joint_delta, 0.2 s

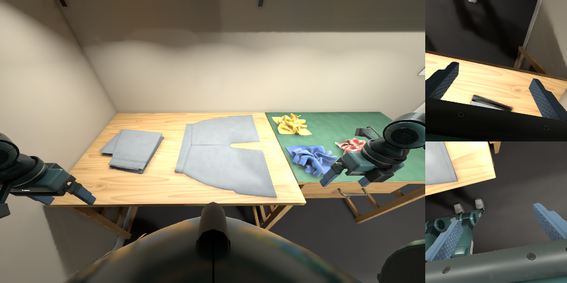R joints 14 90 -21 121 86 -84 31, 335 -401 1011, 0 0 -100, 0 -100 0, 110. L joints 73 101 -83 131 86 -81 31, 277 402 1010, -1 -1 -100, 0 100 -1, 110. Torso joints 480. Base. Head 0 45. Camera 111 0 1410, 71 0 -71, 0 -100 0

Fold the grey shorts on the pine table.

R514460509499479460476495 L499455508486496489495495 B500500500 E500500
